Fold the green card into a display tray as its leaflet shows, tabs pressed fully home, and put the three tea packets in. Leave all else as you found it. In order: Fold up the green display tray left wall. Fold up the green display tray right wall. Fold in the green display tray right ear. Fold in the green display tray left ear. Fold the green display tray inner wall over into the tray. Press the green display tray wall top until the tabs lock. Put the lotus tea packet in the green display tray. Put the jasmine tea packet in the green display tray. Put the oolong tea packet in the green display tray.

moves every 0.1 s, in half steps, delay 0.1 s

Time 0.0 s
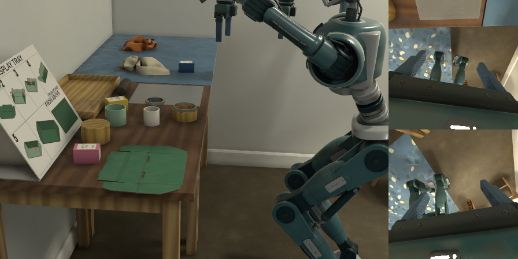C522 R600621830500600500533500594110e671573853 L531610755501600500533500595110e553567684

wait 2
B501503501
B502506502
B503508502
B503510503
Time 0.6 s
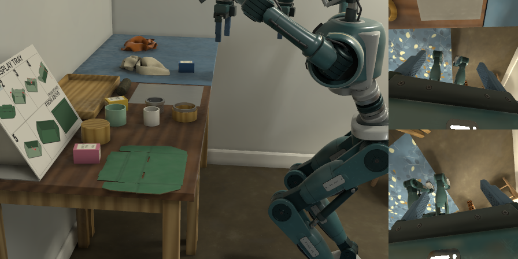C522 R599621829500600500533500595110e670573852 L530610754501600500532500595110e552567683

B504513504
B505516505
B506519506
B507521506
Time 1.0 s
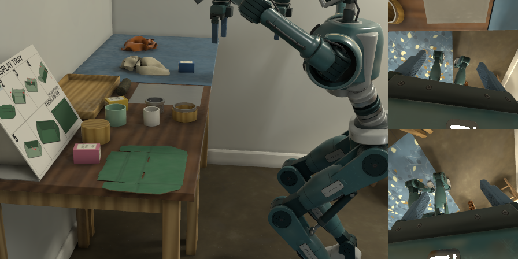C522 R594621823500600500531500595110e665573848 L526610747501600500531500595110e550567678

B508523507
B509526508
B509528509
B509530509
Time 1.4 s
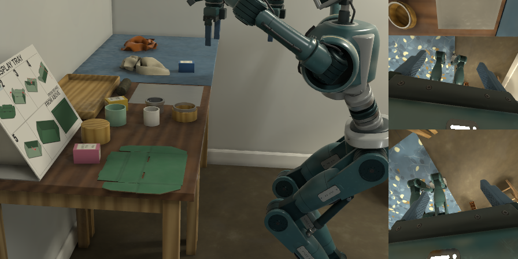C522 R586621814500600500529500596110e657573840 L519610736501600500529500596110e545567668

B510531509
B511533510
B511535511
B511536511
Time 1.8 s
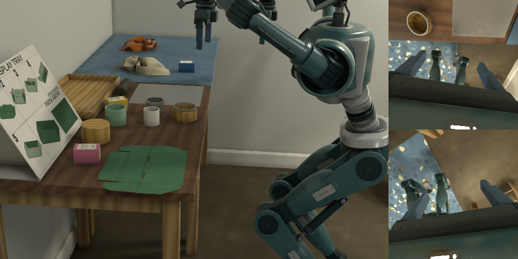C522 R575621801500600500527500596110e646573830 L510610721501600500526500596110e538567654

B512538511
B513539511
B513540512
B513540513
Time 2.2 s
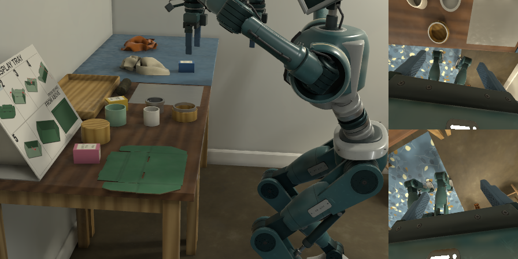C522 R563621784500600500523500597110e633573816 L501610703501600500523500597110e531567637

B513541513
B513542512
B513542512
B513542513
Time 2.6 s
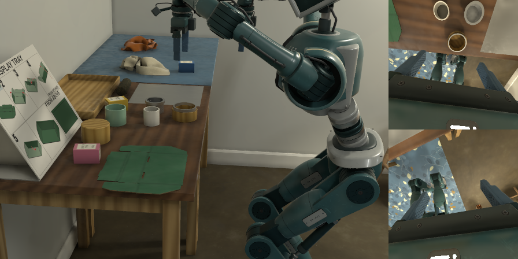C522 R550621767500600500520500598110e619573801 L491610683501600500520500598110e524567618

B513541513
B513541513
B513541512
B513541512
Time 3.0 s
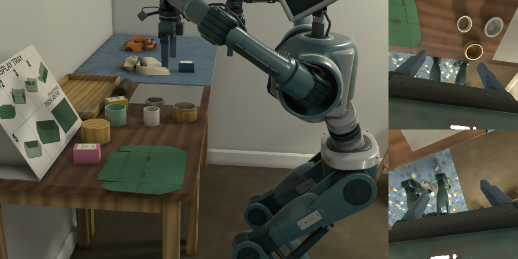C522 R538621748500600500516500599110e605573785 L482610662501600500516500599110e517567599

B513540512
B513538512
B512537511
B511536511
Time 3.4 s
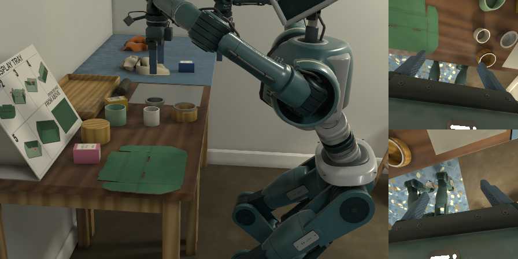C522 R527621730500600500513500599110e593573769 L474610643501600500512500599110e511567580

B511535511
B511533510
B510531509
B509529509
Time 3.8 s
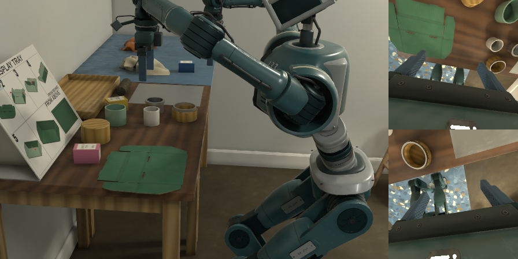C522 R518621714500600500510500600110e582573755 L468611625501600500509500600110e507567564

B509527508
B508525508
B507523507
B506520506
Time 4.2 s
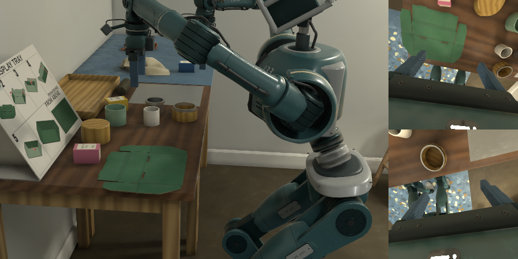C522 R511621702500600500507500600110e575573744 L464611612501600500507500600110e504567550

B506518505
B506515505
B505513504
B503510503
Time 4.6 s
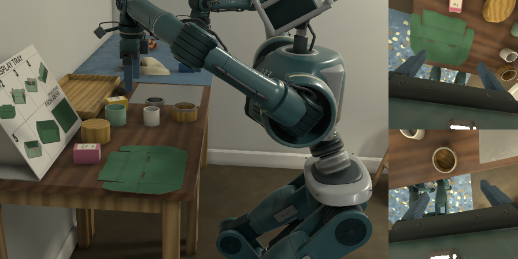C522 R507621694500600500506500600110e569573736 L461610603501600500505500600110e502567542

B502508502
B501505502
hold
hold
